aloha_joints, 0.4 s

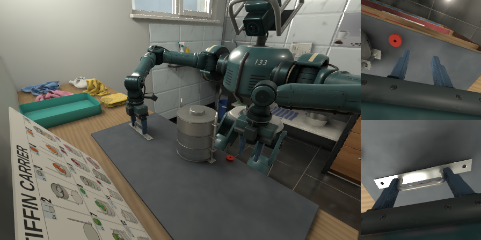R joints 101 47 -113 91 -83 75 -139, 502 -268 30, 0 0 -100, -1 100 0, 86. L joints 103 54 -104 128 -86 83 -102, 350 190 77, 0 0 -100, -9 100 0, 42. Torso joints 345. Base. Camera 815 368 433, -59 -66 -47, -75 66 1
[1.803, 0.943, -1.810, 2.237, -1.495, 1.449, -1.776, 0.38, 1.754, 0.827, -1.965, 1.589, -1.445, 1.315, -2.429, 0.78, 0.345, 0.000, 0.000, 0.000]

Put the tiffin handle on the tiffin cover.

[1.802, 0.943, -1.811, 2.238, -1.497, 1.448, -1.775, 0.38, 1.888, 0.836, -1.925, 1.595, -1.359, 1.456, -2.440, 0.69, 0.345, 0.000, 0.000, 0.000]
